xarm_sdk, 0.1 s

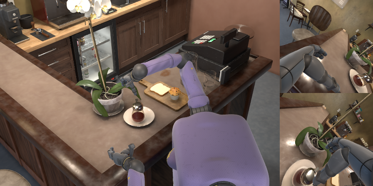R 402 -443 242, -7 -15 -99, 59 -81 8, 83, tips 17 -11 104, 26 92 106, 7 92 106. L 434 -92 143, -18 -93 -33, -95 9 29, 83, tips 17 11 104, 26 -92 106, 7 -92 106. Camera 334 962 1237, 1 -81 -59, -100 1 -2
right.set_servo_cartesian([401.8, -443.4, 242.3, 175.3, 8.3, 35.3])
right.set_gripper_position(850)
right.move_thumb(16.8, -11.0, 104.1)
right.move_index(26.3, 91.7, 106.5)
right.move_middle(7.2, 91.7, 106.5)
left.set_servo_cartesian([433.8, -92.2, 143.3, 138.5, -64.1, -56.7])
left.set_gripper_position(850)
left.move_thumb(16.9, 11.2, 104.1)
left.move_index(26.3, -91.8, 106.4)
left.move_middle(7.2, -91.8, 106.4)

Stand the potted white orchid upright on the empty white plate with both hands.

finish()
